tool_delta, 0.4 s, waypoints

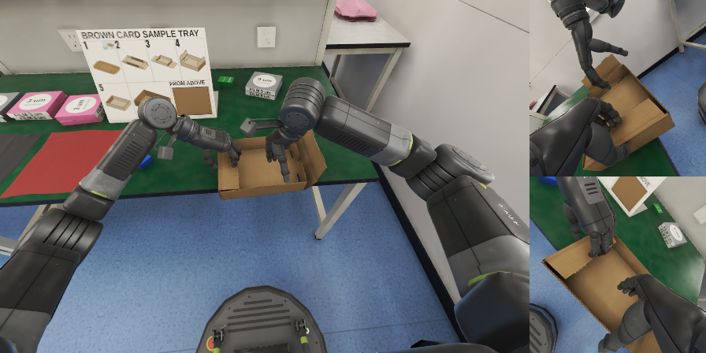R 45 435 338, 11 95 -31, -33 33 89, 95, tips 15 -8 124, 21 102 125, 4 102 125, -12 102 122, -28 101 104. L -116 471 377, 8 100 2, -98 9 -15, 39, tips 16 -20 125, 21 -74 125, 4 -74 125, -12 -70 122, -27 -72 109. Base. Head -6 46. Camera 529, 1 82 58, 100 -2 0

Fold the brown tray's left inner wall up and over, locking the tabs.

R501504482500500500501t500500500i500500500m500499500r500499500l499500500 L500500502500500500498t500498500i500500500m500501500r500500500l500500500 B500500500 E499500
